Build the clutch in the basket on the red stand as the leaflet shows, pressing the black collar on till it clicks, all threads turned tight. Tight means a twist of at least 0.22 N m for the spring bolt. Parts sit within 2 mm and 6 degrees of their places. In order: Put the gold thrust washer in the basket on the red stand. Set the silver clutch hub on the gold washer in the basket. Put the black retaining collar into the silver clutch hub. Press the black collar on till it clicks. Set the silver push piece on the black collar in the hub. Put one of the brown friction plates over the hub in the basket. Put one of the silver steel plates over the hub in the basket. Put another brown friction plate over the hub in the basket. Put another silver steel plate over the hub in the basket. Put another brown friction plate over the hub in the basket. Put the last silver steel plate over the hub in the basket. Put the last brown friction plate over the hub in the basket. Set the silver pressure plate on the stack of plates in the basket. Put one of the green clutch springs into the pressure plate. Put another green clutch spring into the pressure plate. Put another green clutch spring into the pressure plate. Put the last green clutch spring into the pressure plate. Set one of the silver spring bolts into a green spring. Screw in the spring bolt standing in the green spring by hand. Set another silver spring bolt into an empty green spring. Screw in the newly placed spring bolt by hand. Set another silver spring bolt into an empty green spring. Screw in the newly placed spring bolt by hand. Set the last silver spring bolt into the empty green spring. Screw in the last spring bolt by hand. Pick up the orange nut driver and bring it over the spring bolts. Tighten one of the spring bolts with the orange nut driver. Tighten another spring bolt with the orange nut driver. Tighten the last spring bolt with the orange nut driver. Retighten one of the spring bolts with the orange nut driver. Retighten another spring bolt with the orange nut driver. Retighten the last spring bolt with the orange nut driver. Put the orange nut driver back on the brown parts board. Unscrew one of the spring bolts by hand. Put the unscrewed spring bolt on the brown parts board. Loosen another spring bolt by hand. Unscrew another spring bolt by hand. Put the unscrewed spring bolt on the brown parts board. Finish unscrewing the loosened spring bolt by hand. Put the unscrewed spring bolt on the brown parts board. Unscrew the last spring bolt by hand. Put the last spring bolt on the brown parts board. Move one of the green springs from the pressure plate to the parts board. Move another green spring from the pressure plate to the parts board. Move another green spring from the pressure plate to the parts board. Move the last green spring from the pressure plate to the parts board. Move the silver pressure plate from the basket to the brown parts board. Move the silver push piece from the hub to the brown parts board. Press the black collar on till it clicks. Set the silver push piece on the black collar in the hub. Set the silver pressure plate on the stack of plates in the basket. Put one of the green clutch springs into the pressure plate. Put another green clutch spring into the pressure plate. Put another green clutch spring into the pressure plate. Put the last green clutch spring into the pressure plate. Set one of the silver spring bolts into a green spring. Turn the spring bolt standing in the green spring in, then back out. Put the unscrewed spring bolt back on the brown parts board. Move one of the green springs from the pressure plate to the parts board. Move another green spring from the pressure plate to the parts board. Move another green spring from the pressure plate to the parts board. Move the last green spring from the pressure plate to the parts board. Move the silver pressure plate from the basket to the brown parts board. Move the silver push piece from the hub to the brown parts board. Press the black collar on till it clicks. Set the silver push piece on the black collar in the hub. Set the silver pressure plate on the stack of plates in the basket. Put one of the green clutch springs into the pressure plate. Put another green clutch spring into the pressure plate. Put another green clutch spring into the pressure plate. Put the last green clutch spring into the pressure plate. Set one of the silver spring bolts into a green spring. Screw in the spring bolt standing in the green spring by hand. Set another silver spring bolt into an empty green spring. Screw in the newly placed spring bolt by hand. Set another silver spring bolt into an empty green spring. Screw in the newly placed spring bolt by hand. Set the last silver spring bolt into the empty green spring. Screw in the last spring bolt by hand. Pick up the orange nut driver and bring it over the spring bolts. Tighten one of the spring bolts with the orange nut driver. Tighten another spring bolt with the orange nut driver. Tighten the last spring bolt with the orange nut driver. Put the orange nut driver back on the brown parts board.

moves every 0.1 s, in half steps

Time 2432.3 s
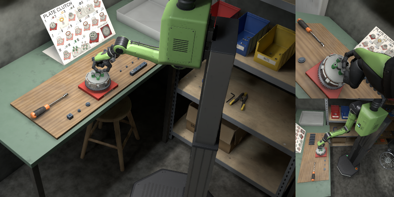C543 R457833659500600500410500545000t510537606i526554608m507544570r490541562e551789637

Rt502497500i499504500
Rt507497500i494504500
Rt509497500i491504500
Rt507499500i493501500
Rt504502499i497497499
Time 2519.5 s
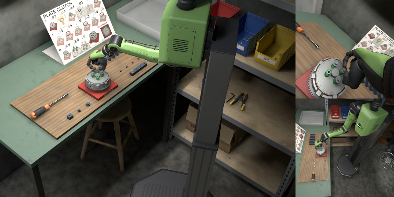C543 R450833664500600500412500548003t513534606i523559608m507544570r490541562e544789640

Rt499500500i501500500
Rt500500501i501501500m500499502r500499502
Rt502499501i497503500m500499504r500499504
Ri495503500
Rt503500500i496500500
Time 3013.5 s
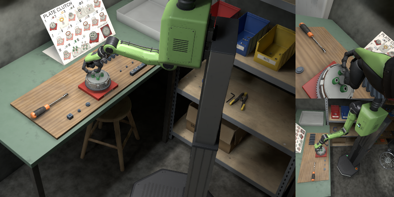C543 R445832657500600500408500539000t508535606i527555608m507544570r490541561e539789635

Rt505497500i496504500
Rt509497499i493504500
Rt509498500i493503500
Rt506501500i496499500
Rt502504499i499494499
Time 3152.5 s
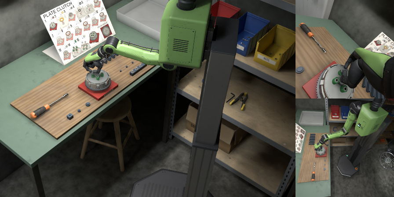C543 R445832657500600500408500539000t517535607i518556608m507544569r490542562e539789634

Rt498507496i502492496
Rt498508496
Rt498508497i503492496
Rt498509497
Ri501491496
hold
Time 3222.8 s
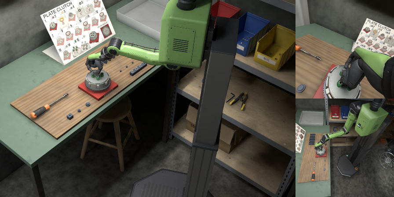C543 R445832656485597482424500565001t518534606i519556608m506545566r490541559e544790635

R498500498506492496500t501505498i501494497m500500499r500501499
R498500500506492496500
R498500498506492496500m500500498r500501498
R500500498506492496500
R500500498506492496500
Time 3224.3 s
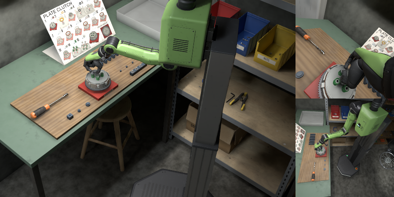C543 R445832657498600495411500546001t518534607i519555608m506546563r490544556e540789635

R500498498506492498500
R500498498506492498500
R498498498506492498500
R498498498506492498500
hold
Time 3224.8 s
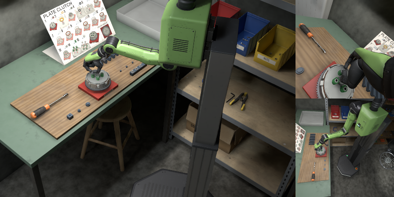C543 R445832657500600500408500539001t518535607i519555608m506546563r490544556e539789634

hold
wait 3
R500498500
R502498500
hold
R502496500
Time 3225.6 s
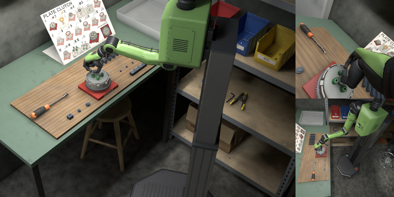C543 R445832657500600500408500539001t517535607i519555608m506546563r490544556e540789635

hold
hold
R500498500
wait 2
Rt500503498i500497498
Rt500501500i500499500
Rt500498500i500502500
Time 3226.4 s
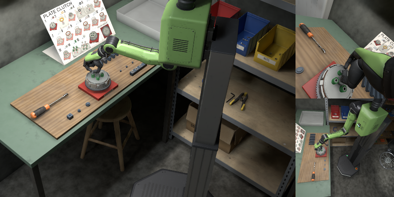C543 R445831657500600500408500539001t517535607i519556609m506546563r490544556e540789635

Rt500497500i500503500
Rt500495500i500505500
Rt500498500i499506500m500499504r500498504
Rm500500506r500499505
Ri499502499m500500506r500499505
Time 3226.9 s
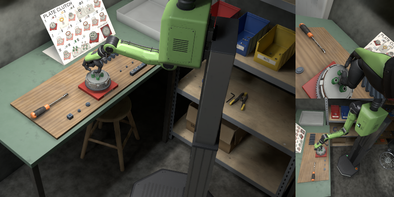C543 R445831657500600500408500539007t517531607i518562608m506545568r490542560e540789635

Rm500500506r500499505
Rm500499504r500499504
Rt500500499m500499504r500498504
hold
hold
R500502500
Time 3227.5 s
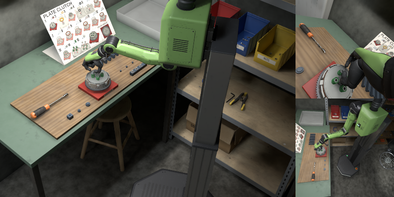C543 R445831657500600500408500539007t517531606i518563608m507544574r490540566e540789635

R500504500
R500506498
R500506498
hold
hold
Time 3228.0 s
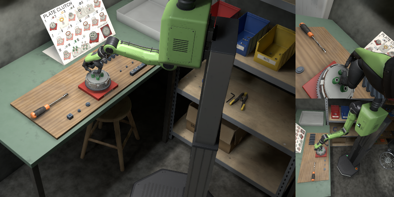C543 R445832657500600500408500539007t517531606i518563608m507544574r490540566e540789634

hold
Rt500505500i500495500
hold
hold
Rt500497500i500495500
R500500500
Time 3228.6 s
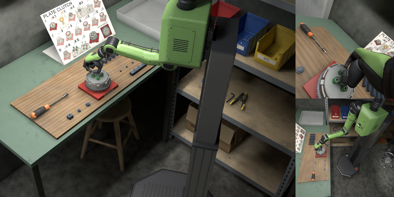C543 R445832657500600500408500539002t517534606i518557608m507544574r490540566e540789634

Rt500499500i500500499
Rt501503499i501499498m500500499r500501499
Rt501504498i501498498m500500497r500500497
Rt501504498i501497499
Rt500502499i500497499m500500497r500500497
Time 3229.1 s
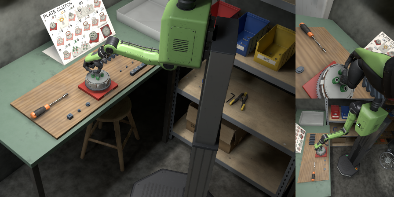C543 R445832657500600500408500539000t518535605i519557607m507544571r490540563e540789634

Rm500500497r500500497
Rm500500497
Ri500496499m500500497r500501497
Rt500502500m500500497
Rt500503499
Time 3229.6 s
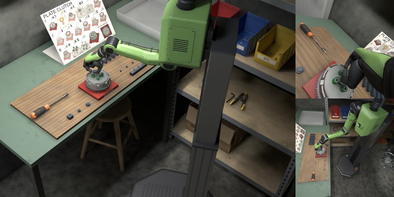C543 R445832657500600500408500539000t517535606i519556608m507544566r490541559e540789634

Ri501496498m500501498r500501498
Rt500504498i501495497m500501498
Rm500501498r500501498
Rm500500498r500501498
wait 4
Rt501503498i501498498m500500501r500500501
Rt500498500i500504500m500500502r500499502
Ri500505500m500500503r500499503
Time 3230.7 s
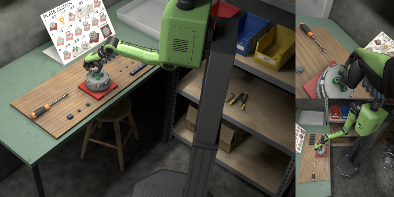C543 R445832657500600500408500539001t518535605i519557607m507545564r490543557e540789634

Rt500497500m500500503
Rt501499500i499502500r500500502
Rm500500502
Ri500499500r500500502
Rt501503499i501496499m500500502
Rt500506498i501492498
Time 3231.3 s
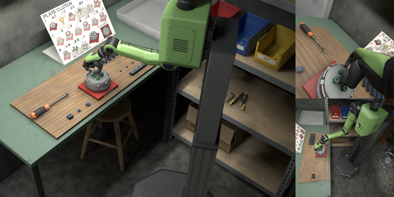C543 R445832657500600500408500539004t519533605i518560607m507545568r490542560e540789634

Rt500508498i501490498
Rt498507498i501492498
hold
Rm500500501r500500501
Rt498507497i502492496
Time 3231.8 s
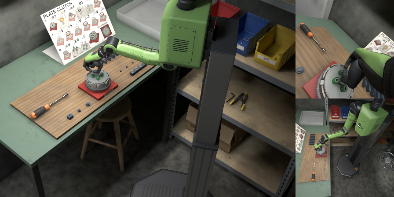C543 R445832657500600500408500539000t517535606i518557608m507545569r490542561e540789634

Rt498508497i503492496
Rt498508496
Rt498509496
Rt499508497i500492496
hold
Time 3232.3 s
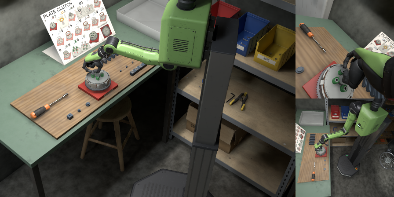C543 R445832657500600500408500539000t513537606i523555608m507545570r490542562e540789635

Rt497501500i503499500
Rt496498500i504502500
hold
Rt500497500i501504500
Rt505497500i496504500
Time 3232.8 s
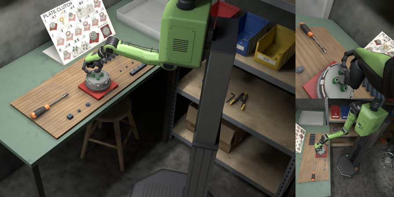C543 R445833657500600500408500539000t508535606i528557608m507545570r490542562e540789634

Rt509497500i492504500
Rt509498500i492503500
Rt506501499i495499499
Rt502504498i498494498
Rt500507498i500490498
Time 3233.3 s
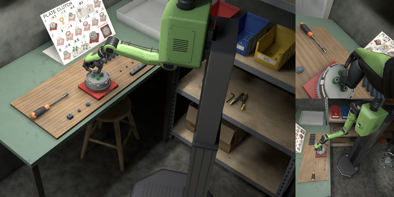C543 R445832657500600500408500539002t519534605i518559607m507545570r490542562e540789634

Rt498507498i501491498
hold
Rt499507497i502493496
Rt499507497
Rt499507497
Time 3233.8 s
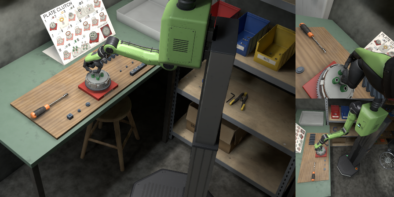C543 R445832657500600500408500539000t516536606i520556608m507545570r490542562e540789634

Rt499508497i502493497
Rt499508497
Rt498509497i501492497
Ri500492496
Rt496501499i502498499
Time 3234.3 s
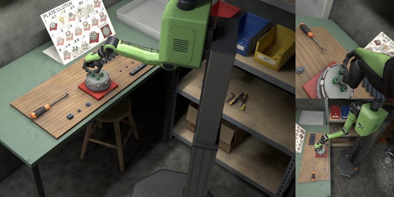C543 R445832657500600500408500539000t512537606i524555608m507545570r490542562e540789635

Rt496499499i503500499
Rt496498500i503503500
Rt499497500i502504500
Rt503497500i498505500
Rt508497500i493504500
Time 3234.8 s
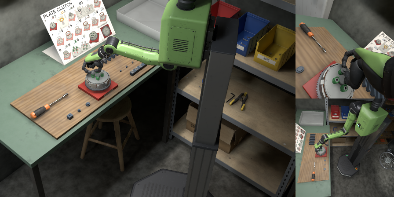C543 R445832657500600500408500539001t509535606i527558608m507545570r490542562e540789634

Rt509498500i491503500
Rt507499500i494500500
Rt504503499i498496499
Rt502506498i501492498
Rt500508497i501491497
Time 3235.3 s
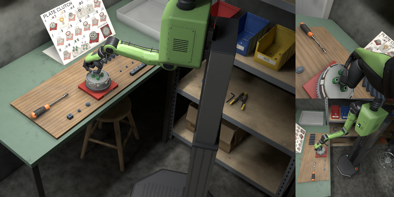C543 R445832657500600500408500539001t519535605i519557607m507545570r490542562e540789634

Rt498506498i501492497
Rt498507498
hold
Rt499507497i502493497
Ri503493497
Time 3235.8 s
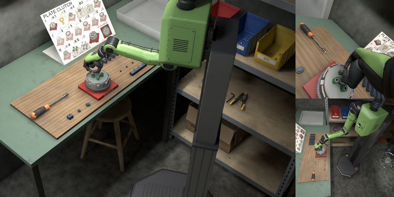C543 R445832657500600500408500539000t516536606i519556608m507545570r490542562e540789634

Rt498508497
Ri502492497
Rt499509497i500492496
hold
Rt497500499i501500499
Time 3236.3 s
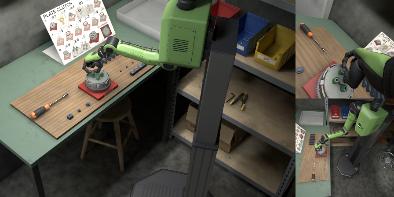C543 R445832657500600500408500539000t511537606i525554608m507545570r490542562e540789635

Rt496498499i503503499
hold
Rt501497500i500505500
Rt506497500i495504500
Rt509497500i491504500
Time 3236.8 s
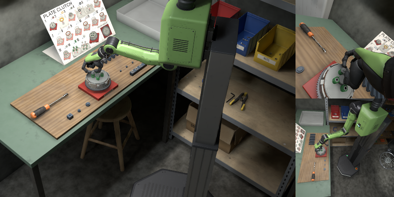C543 R445833657500600500408500539002t511535605i526559607m507545570r490542562e540789634

Rt508498500i492501500
Rt505501500i496498500
Rt502505499i500493499
Rt501508498i502491498
Rt499507498i501492498
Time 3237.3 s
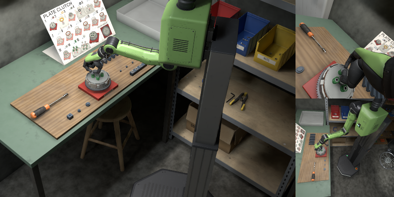C543 R445832657500600500408500539001t518535605i519557607m507545570r490542562e540789634

Ri501493497
Rt499507497
Rt499507497
Rt498507497i502493497
Rt498508497
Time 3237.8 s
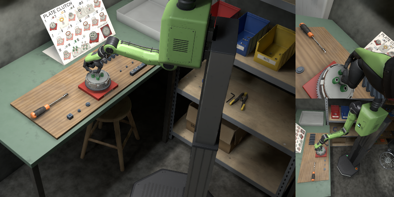C543 R445832657500600500408500539000t516536606i520556608m507545570r490542562e540789634

Ri502492497
Rt499508497i501492496
Rt499508497
Rt497501499i502498499
Rt496499499i504501499
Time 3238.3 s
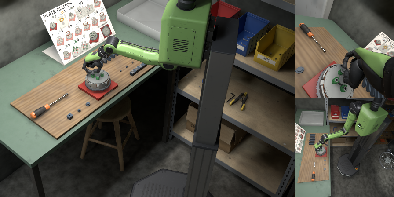C543 R445832657500600500408500539000t511537606i525554608m507545570r490542562e540789635

Rt496498500i503503500
Rt499497500i501504500
Rt504497500i497505500
Rt509497500i493504500
Rt510498500i492503500
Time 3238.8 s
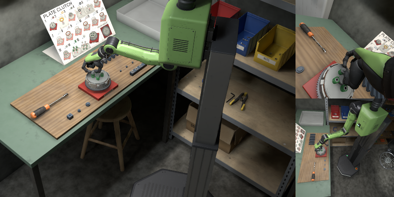C543 R445832657500600500408500539003t513534606i524560608m507545570r490542562e540789634

Rt506500500i494499500
Rt502503499i498495499
Rt501507498i501491498
Rt500508497i501491497
Rt499506498i501493497
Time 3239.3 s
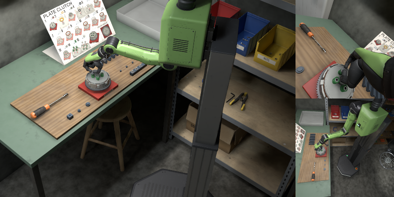C543 R445832657500600500408500539000t518535606i519557608m507545570r490542562e540789634

hold
Rt499507497i502493497
Rt498507497
Ri503493497
Rt498508497i502492497
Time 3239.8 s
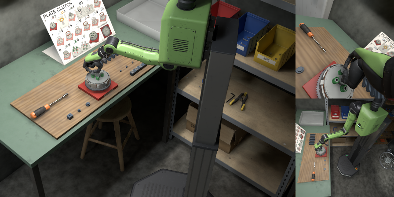C543 R445832657500600500408500539000t515536606i521556608m507545570r490542562e540789634

hold
Rt499509497i499492496
hold
Rt497500499i503500499
Rt496498499i504502499
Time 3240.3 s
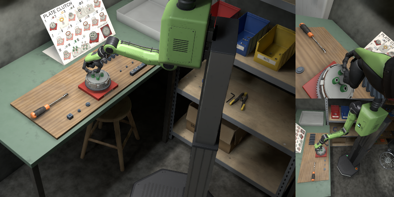C543 R445832657500600500408500539000t511538606i525554608m507545570r490542562e540789634

Rt497497499i503503499
Rt502497500i499505500
Rt507497500i494505500
Rt509497500i491504500
Rt507499500i493501500
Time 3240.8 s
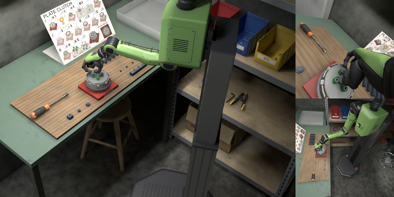C543 R445832657500600500408500539004t515533605i522561607m507545570r490542562e540789634

Rt504502499i497497499
Rt502505499i500492499
Rt501508498i502490498
Rt499506498
Rt499507498i501493497
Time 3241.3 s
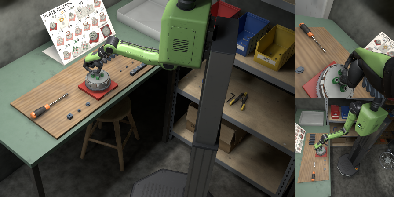C543 R445832657500600500408500539000t518535606i519556608m507545570r490542562e540789634

Rt499507497i501493496
Rt499507497
Rt499507497i502493497
Rt498508497
Ri502492497
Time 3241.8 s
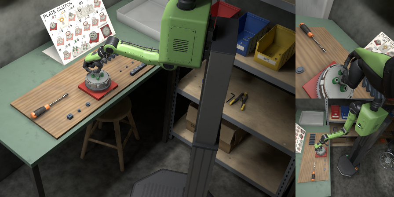C543 R445832657500600500408500539000t515536606i521556608m507545570r490542562e540789634

Rt499508497i501492496
Rt499508497i500492496
Rt497501499i502499499
Rt496498499i503502499
Ri503503500
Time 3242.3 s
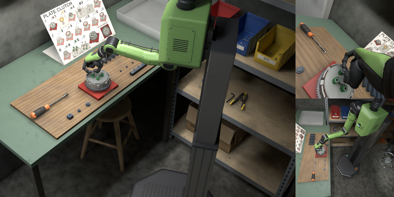C543 R445832657500600500408500539000t510537605i526554607m507545570r490542562e540789634

Rt500497500i501504500
Rt505497500i496504500
Rt509497500i492504500
Rt509498500i492503500
Rt505501500i495499500
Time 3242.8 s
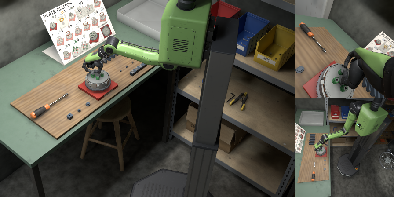C543 R445832657500600500408500539005t517533605i520561607m507545570r490542562e540789634

Rt502504499i499494499
Rt501507498i501491497
Rt499507498i501491497
hold
Rt499507498i502493497
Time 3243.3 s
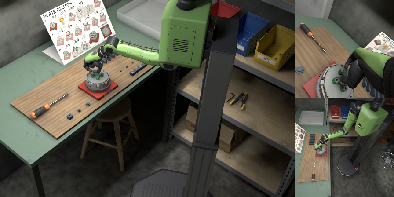C543 R445832657500600500408500539000t517535606i519556607m507545570r490542562e540789634

Rt499507497
Rt498507497
Ri502492497
Rt499508497
Rt499508497
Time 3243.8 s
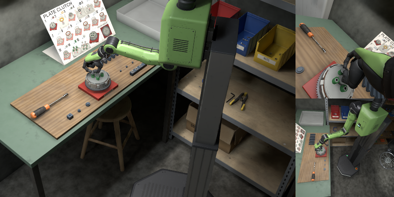C543 R445832657500600500408500539000t514536606i523555608m507545570r490542562e540789634

Rt499509497i499492496
Rt497502499i502498499
Rt496499499i503501499
Rt496498499i504503499
Rt498497500i502504500
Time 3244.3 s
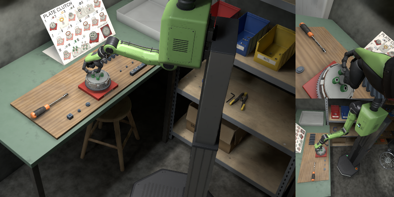C543 R445832657500600500408500539000t509537605i527555607m507545570r490542562e540789634

Rt503497500i498504500
Rt508497500i493504500
Rt510498500i491503500
Ri494500500
Rt503503499i497496499
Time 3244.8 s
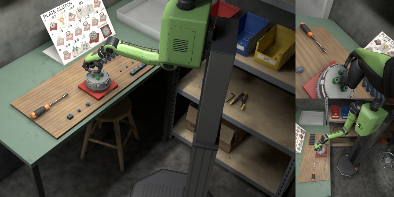C543 R445832657500600500408500539005t518533605i519561607m507545570r490542562e540789634

Rt501506498i501492498
Rt500508498i501491498
Rt499507498i501492498
Rt499507498i501493497
Rt499507497
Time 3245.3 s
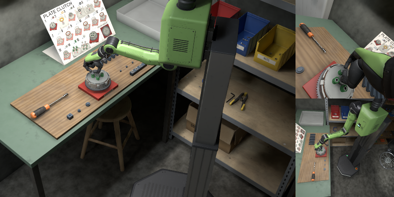C543 R445832657500600500408500539000t517536606i519556608m507545570r490542562e540789634

Rt499507497i502493496
Rt498507497
Rt498508497i503493497
Ri502492497
Rt499509497
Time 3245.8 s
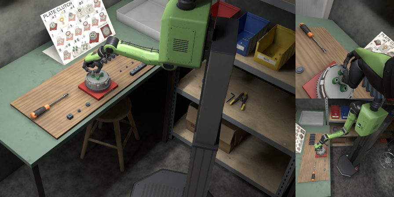C543 R445832657500600500408500539000t514537606i523555608m507545570r490542562e540789635

Ri499492496
Rt496500499i502500499
Rt496498499i504502499
Ri503503499
Rt501497500i500504500
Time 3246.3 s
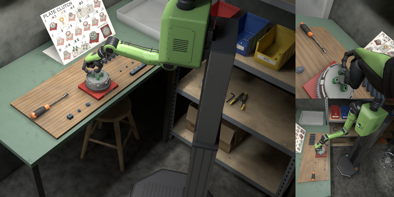C543 R445833657500600500408500539000t508536606i527556607m507545570r490542562e540789634

Rt506497500i495505500
Rt509497500i491504500
Rt508498500
Rt505501499i496498499
Rt502505499i500493499
